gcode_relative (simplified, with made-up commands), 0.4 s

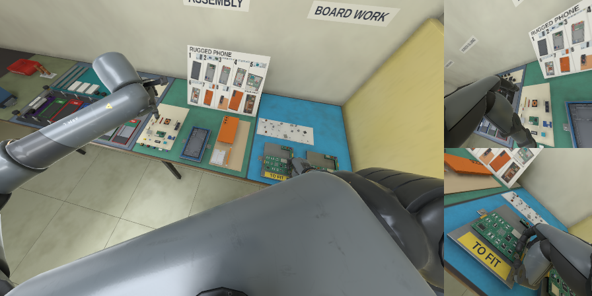R 220 -395 21, 0 0 -100, 88 -48 0, 7, tips 17 30 108, 25 61 109, 6 45 64, -13 42 57. L 581 78 268, 0 0 -100, -100 0 0, 96, tips 17 13 122, 29 -106 123, 6 -107 125, -18 -107 121. Base. Camera 111 -22 676, 45 -16 -88, -34 -94 0

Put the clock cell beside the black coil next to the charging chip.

T1 G91 G1 X-0.2 Y0.3 Z5.9 A0.0 B0.0 C0.0 S1.3
T1 M100 (thumb) 0.1 4.8 -0.3
T1 M100 (index) -0.5 -4.7 0.0
T1 M100 (middle) 0.0 -1.0 10.9
T1 M100 (ring) -0.2 -1.2 8.7
